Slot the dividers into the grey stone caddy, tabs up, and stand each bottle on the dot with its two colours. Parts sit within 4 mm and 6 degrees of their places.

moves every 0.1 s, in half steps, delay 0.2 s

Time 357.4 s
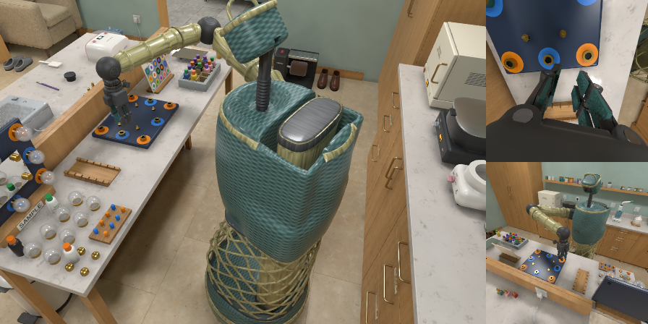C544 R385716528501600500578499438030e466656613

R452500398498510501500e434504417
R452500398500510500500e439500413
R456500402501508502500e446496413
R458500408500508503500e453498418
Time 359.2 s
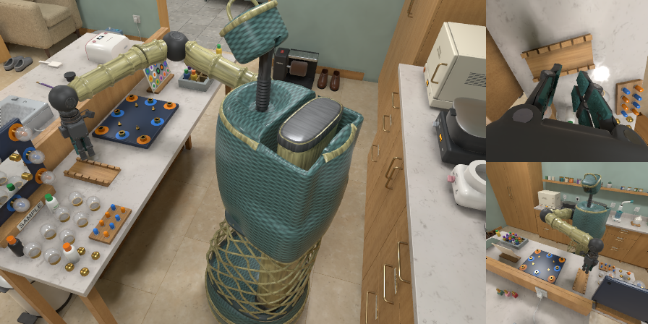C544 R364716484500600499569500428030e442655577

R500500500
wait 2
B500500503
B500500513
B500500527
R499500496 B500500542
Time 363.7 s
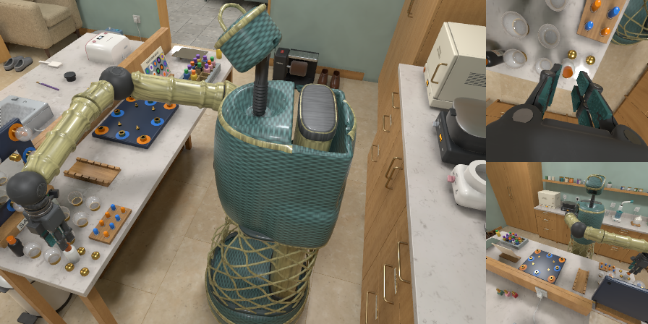C544 R378720391500600500596500473030e401658509

hold
hold
R502512504
R503526507
R503538505
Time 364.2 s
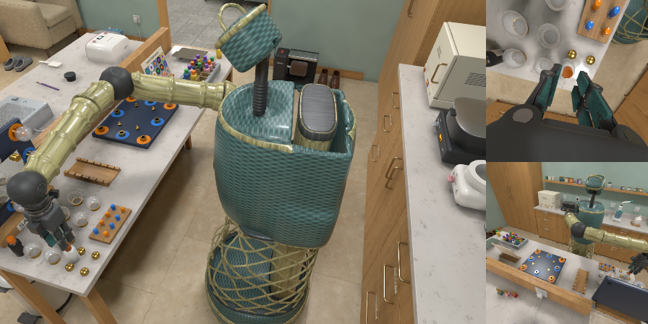C544 R378720392500600500596500473030e401658510

R501540502
R502534499
R502522499498500501500
hold
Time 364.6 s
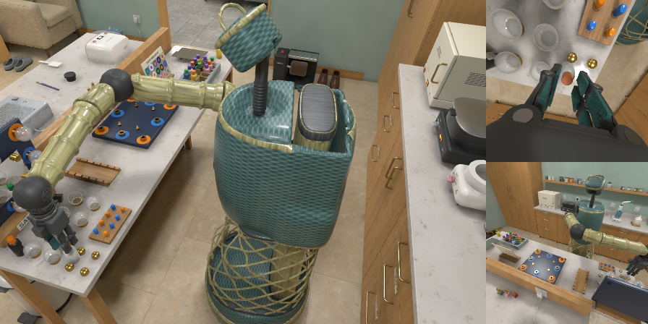C544 R378728393500600500596500473030e400662510

R499502503
R500500500
hold
hold
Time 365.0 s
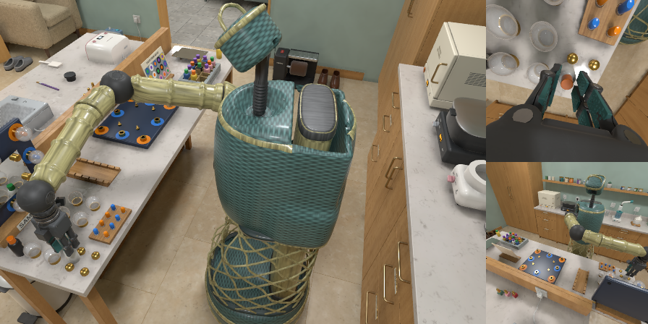C544 R378730393500600499596500473030e400663511

hold
R500500500500500500482
hold
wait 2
R502488499
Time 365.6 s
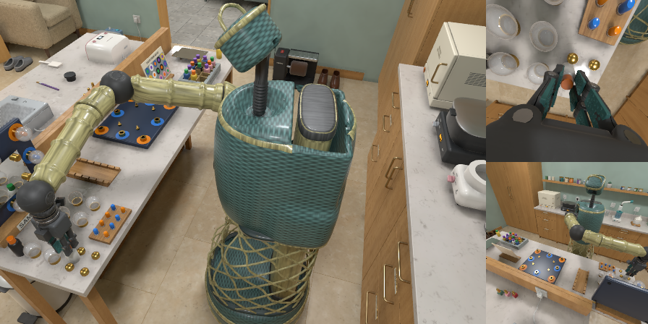C544 R378730393500600499596500473017e400663511

R502468499500500500494
R500442500
R500420500
R501408506
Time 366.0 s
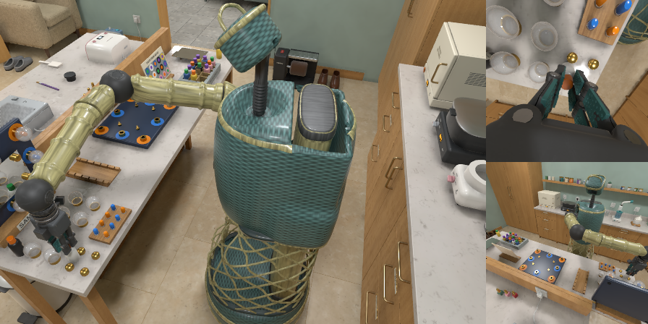C544 R378726392500600500596500473017e401660511

R502406519
R504414540500498500500
R505432564500496500500
R505458589502496499500
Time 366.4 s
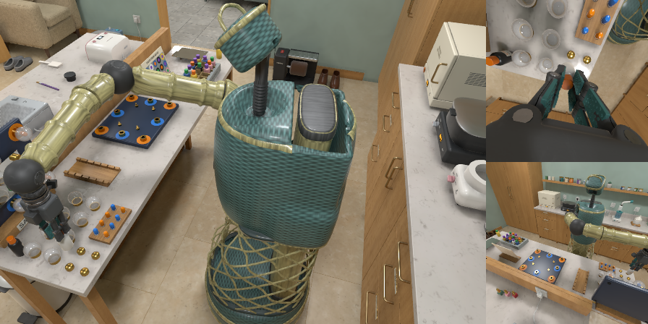C544 R378707395499600499596500473017e403649515

R505482607502496499500e499496603
R506496613501496497500
R506500617501496497500
R506500617502494499500
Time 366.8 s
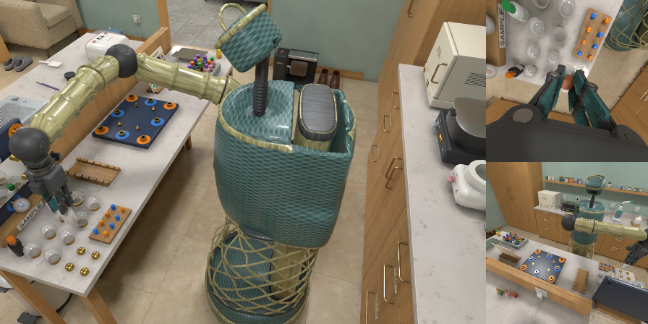C544 R380699415499600499597501476017e403647536

R507502616502494499500
R506502617502496499500e520510610
R506502617502496499500e524514610
R506502617502496499500e530512608
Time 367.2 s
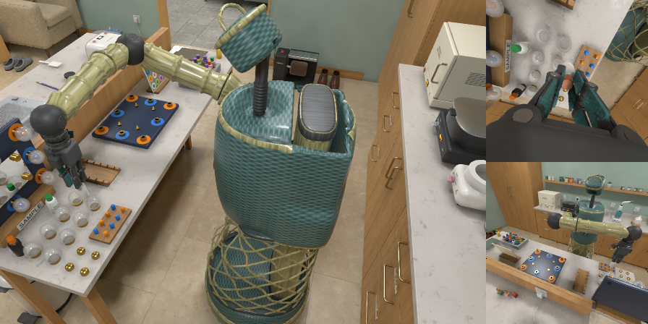C544 R381699439499600500598501480017e407648560

R507500616502494499500e536510607
R507500615e540514605
R505502615501496497500e543520603
R506502617501494497500
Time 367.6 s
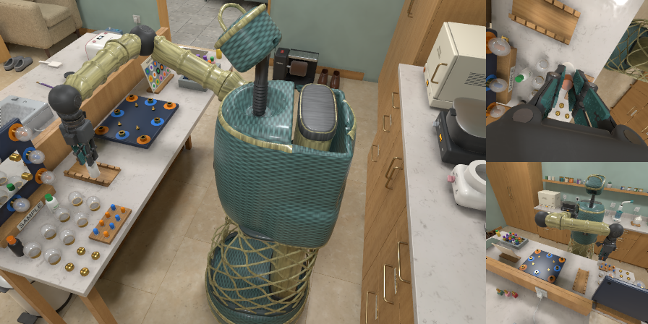C544 R382699464499600500599501483017e414650583

R507502616502494499500
R507500615502494499500
R506500613500494500500e561520588
R507502615500496500500e564524587
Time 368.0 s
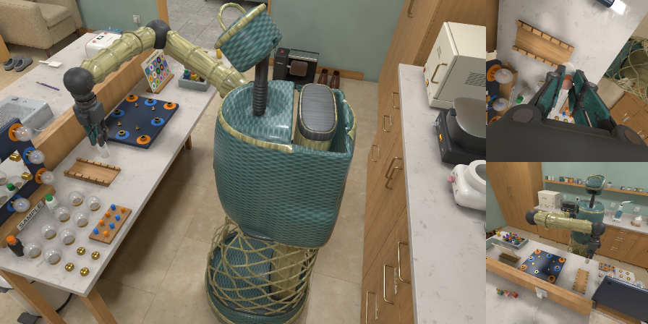C544 R384699489500600500599500487017e426654604

R507502616502496499500e567526583
R507500615502496499500e569526578
R507500615502496499500
R507500616502494499500
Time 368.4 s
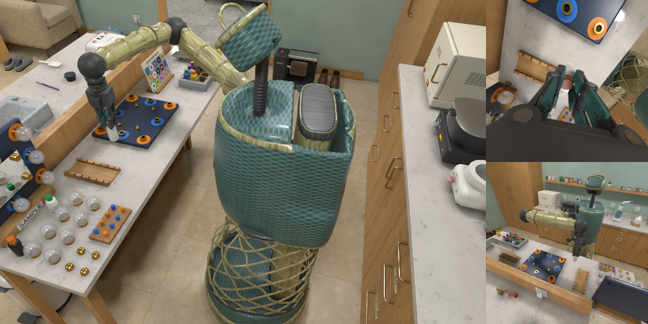C544 R385699514500600499600500491017e440659623

R507498615502494499500
R506498613500496500500e574524557
R506500613502496499500e576528556
R507500615503496501500e575526550
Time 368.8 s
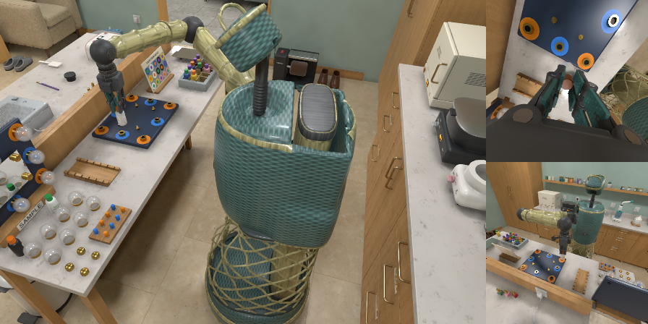C544 R386699539500600499600500495017e457664637

R506498613503494501500e575522546
R508498614e575522541
R507500612500496500500e569520533
R506500613500494500500e571520532
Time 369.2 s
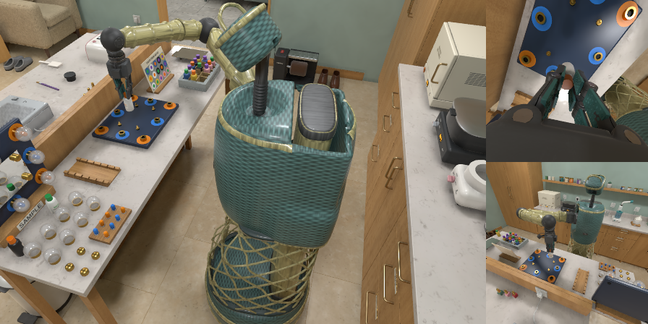C544 R388699563499600500600501498017e474669647

R506498613502494499500e564518527
R506498613502496499500e560516522
R507498612503496501500e556518520
R507498610503496501500
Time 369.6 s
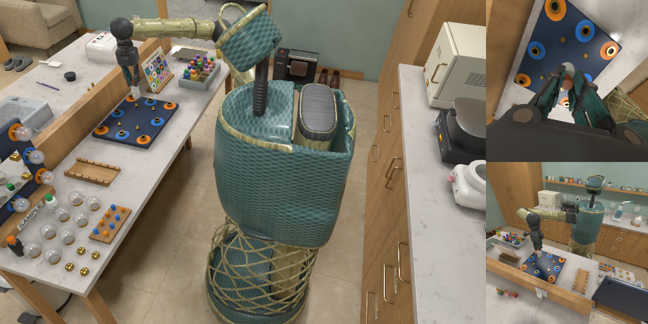C544 R389699588500600499600500502017e488673653

R506498604502496499500
R505500589500496500500
R504498572501496502500
R502498550
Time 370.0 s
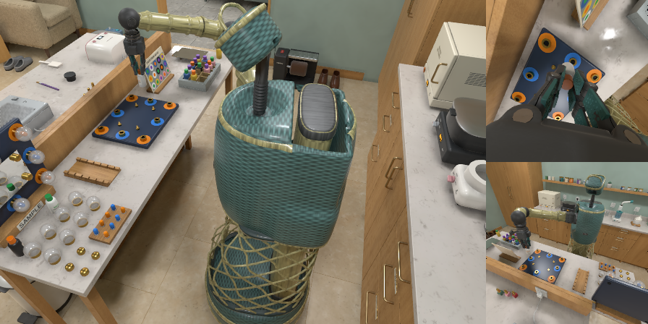C544 R391699612500600499600500505017e498676656

R501498526
R501498511502500499500
hold
hold
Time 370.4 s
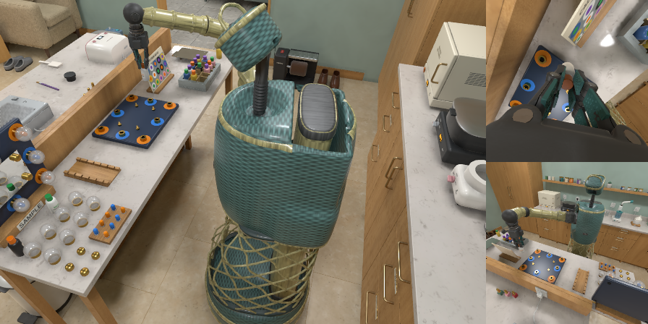C544 R391699621499600500600501506017e501677657

hold
R498498496
hold
R499498494
R499498494
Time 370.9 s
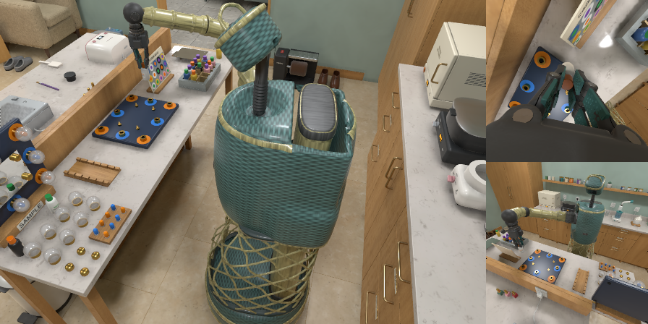C544 R391699621500600500600500506017e501677657

hold
hold
R502498499
B500500495
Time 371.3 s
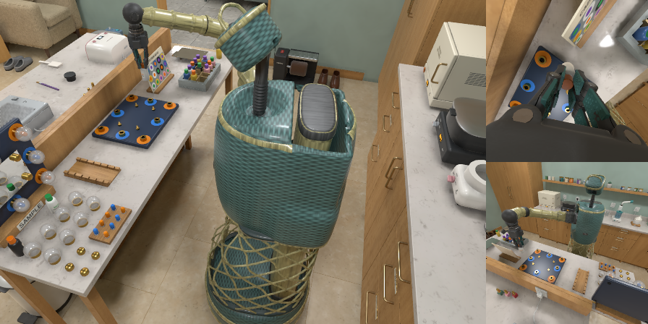C544 R391699621500600500600500506017e500677657

B500500481
R503498501 B500500463
B500500448
R505498502 B500500439
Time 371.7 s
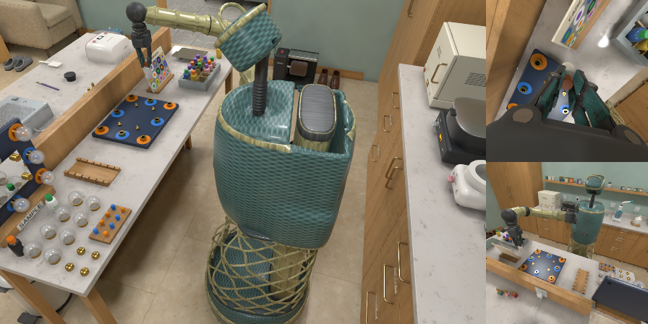C544 R399699629500600500600500501017e511677658

B500500434
B500500435
B500500441
B500500452
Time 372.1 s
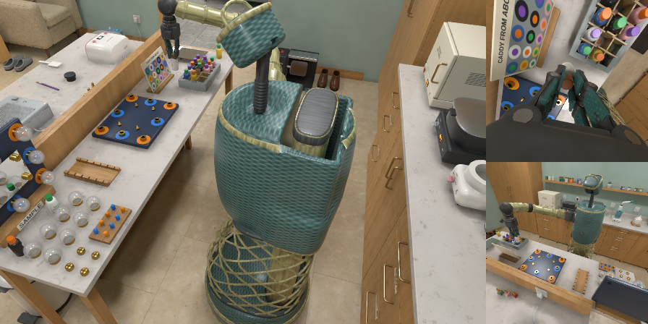C544 R431699652499600500598501482017e547677660

B500500468
R496498496 B500500485
R491498494
hold
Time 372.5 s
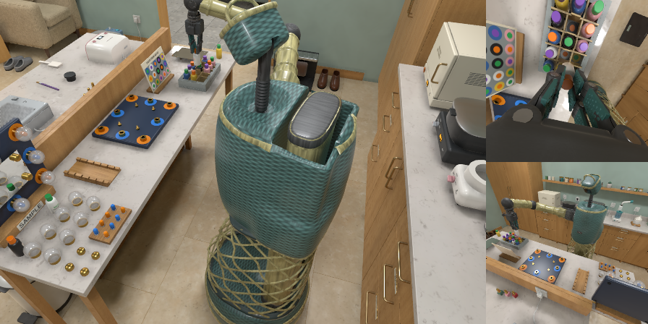C544 R451699662499600500596501472017e566677658

hold
hold
hold
hold
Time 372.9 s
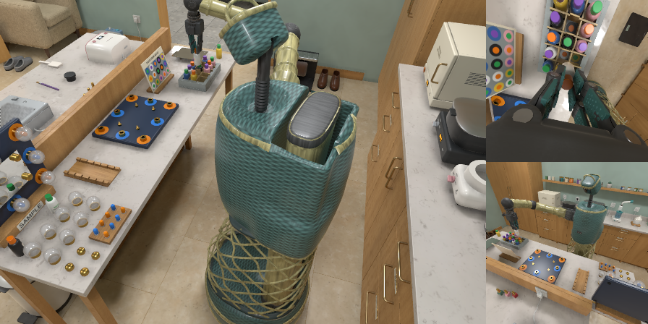C544 R449699661500600500596500472017e565676658

hold
hold
hold
R496500501
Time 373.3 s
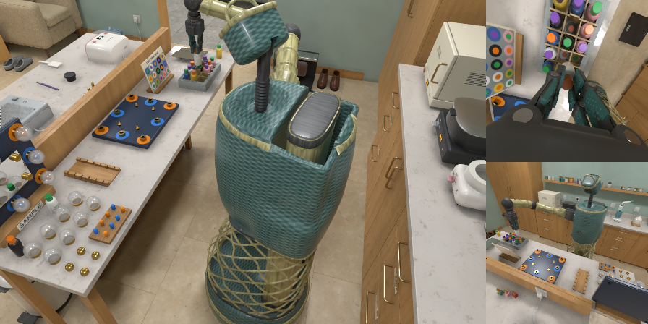C544 R450699662500600500596500472017e565677658

R493506510
R492512517
R489514520500498500500
R489514514
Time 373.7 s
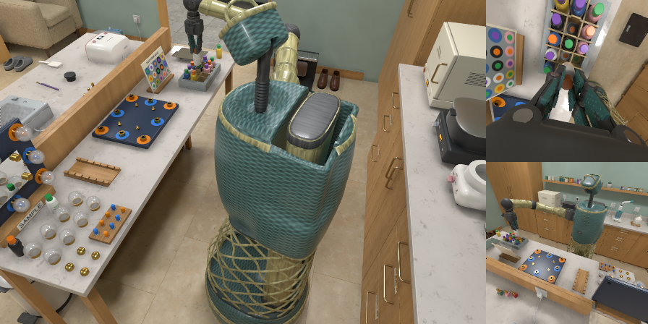C544 R448701664500600500596500472017e564677658

R492514506
R496512501
R500510500
hold
